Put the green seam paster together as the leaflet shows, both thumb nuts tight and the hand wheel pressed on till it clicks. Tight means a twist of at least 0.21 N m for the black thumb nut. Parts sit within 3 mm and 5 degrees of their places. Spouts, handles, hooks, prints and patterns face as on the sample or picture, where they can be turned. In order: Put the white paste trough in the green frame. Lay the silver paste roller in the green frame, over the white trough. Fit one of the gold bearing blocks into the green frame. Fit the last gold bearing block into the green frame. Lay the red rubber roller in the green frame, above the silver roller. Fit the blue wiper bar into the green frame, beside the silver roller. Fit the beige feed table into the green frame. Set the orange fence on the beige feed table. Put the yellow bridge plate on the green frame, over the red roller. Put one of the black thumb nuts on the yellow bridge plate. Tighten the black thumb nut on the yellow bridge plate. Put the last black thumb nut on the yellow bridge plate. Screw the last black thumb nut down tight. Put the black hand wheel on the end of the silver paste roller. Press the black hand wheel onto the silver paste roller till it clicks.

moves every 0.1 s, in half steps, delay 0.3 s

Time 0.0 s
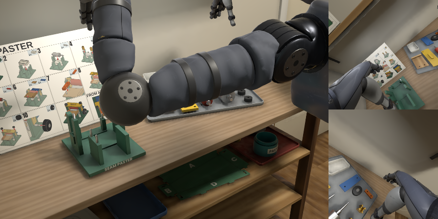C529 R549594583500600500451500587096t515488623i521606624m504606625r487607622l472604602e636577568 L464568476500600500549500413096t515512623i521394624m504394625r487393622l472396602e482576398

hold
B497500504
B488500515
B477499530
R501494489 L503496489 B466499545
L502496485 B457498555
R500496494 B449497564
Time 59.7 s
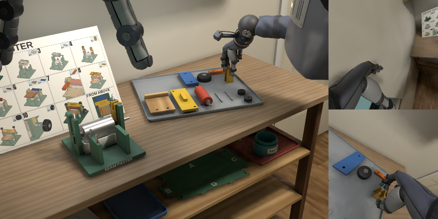C529 R556641578500600500475500597037t515521624i524573626m507573625r490540566l479539559e633583515 L482526321500600500599500489096t515512623i521394624m504394625r487393622l472396602e555533290

Rt500506500i500494500m500495500
Ri500494500m500495500
Rt500505500i500493500m500495500
Rt500504500i500494500m500495500
Rt500504500i500493500m500495500
Rt500504500i499499499m500495500
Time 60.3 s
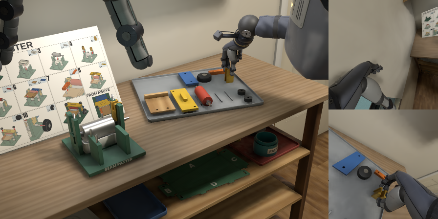C529 R556641578500600500475500597026t515527624i524567626m506568625r490540566l479539559e633583515 L482526321500600500599500489096t515512623i521394624m504394625r487393622l472396602e555533290

Rt500499500m500495500
Rt500502499i499496499m500499499
Rt501509497i499492498m500497498r500501499l500500499
Rt501514496i499491498m499496497r500500497l501500497
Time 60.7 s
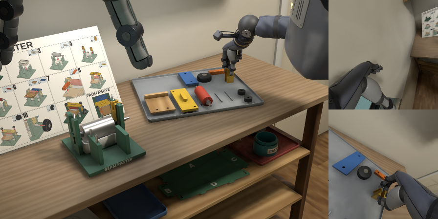C529 R556641578500600500475500597018t515530625i524562626m507563626r490540566l479539559e633583515 L482526321500600500599500489096t515512623i521394624m504394625r487393622l472396602e555533290

hold
R499498498r500500497l501501497
R491488490500496500500m500496499r500500497l501501497
R478476481500490500500r500500497
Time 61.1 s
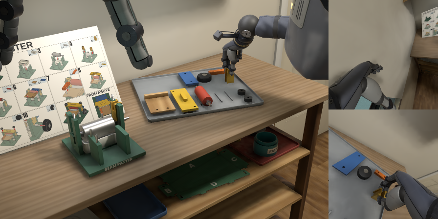C529 R556641578500600500475500597016t514530624i523560625m506561624r490540563l479539557e633583515 L482526321500600500599500489096t515512623i521394624m504394625r487393622l472396602e555533290

R457468464500482500500
R440466446500474500500i499492498m500495498r500500497l500500498
R429466437500468500500t502514496i499491498l500500498
R426468433500466500500t502516495i499490497m500494497r500501497
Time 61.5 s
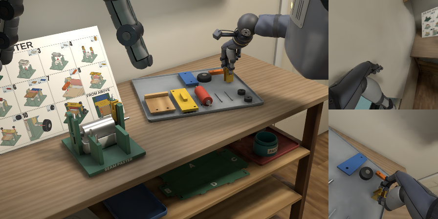C529 R551637574500600500468500595016t514530624i524560625m506562625r490540560l479540554e633583516 L482526321500600500599500489096t515512623i521394624m504394625r487393622l472396602e555533290

R425468431500466500500t503517495m500493497l500501499e475496538
R425468431498466501500
R424468434498466501500r499501499l500501499
R424470434500466500500
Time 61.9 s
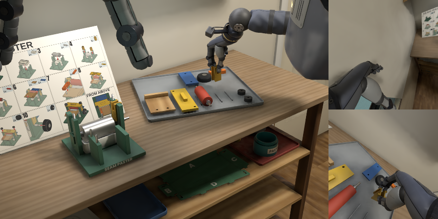C529 R538631561500600501448500586015t514531624i524560626m507561625r491540558l479540552e629583522 L482526320500600500599500489096t515512623i521394624m504394625r487393622l472396602e555533290

R423468432500466500500
R425468431498466501500m499494498r500502499l500501500
R426468433498466501500
R426468433498466501500
